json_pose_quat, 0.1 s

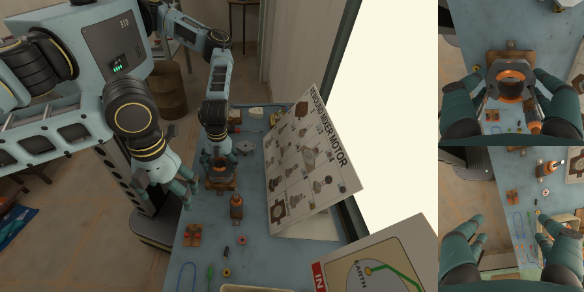R 402 -300 251, 0 0 -100, 100 6 0, 86, tips 19 -51 131, 19 51 131, -19 51 131, -19 -51 131. L 424 -70 88, -1 0 -100, 97 25 -1, 71, tips 19 43 131, 19 -44 131, -19 -44 131, -19 43 131. Base. Camera 611 -478 619, -29 65 -70, 94 34 -7
{"right": {"position": [0.402, -0.300, 0.251], "rotation": [0.000, -0.685, -0.729, 0.000], "gripper": 0.086, "thumb": [0.019, -0.051, 0.131], "index": [0.019, 0.051, 0.131], "middle": [-0.019, 0.051, 0.131], "ring": [-0.019, -0.051, 0.131]}, "left": {"position": [0.424, -0.070, 0.088], "rotation": [0.001, -0.612, -0.791, 0.003], "gripper": 0.071, "thumb": [0.019, 0.043, 0.131], "index": [0.019, -0.044, 0.131], "middle": [-0.019, -0.044, 0.131], "ring": [-0.019, 0.043, 0.131]}, "base": [0.000, 0.000, 0.000]}

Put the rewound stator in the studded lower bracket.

{"right": {"index": [0.019, 0.052, 0.130], "middle": [-0.019, 0.051, 0.132], "ring": [-0.019, -0.051, 0.132]}, "left": {"position": [0.423, -0.070, 0.085], "rotation": [0.000, -0.613, -0.790, 0.003], "gripper": 0.056, "thumb": [0.019, 0.015, 0.126], "index": [0.020, -0.001, 0.121], "middle": [-0.018, 0.001, 0.120], "ring": [-0.018, 0.000, 0.119]}}
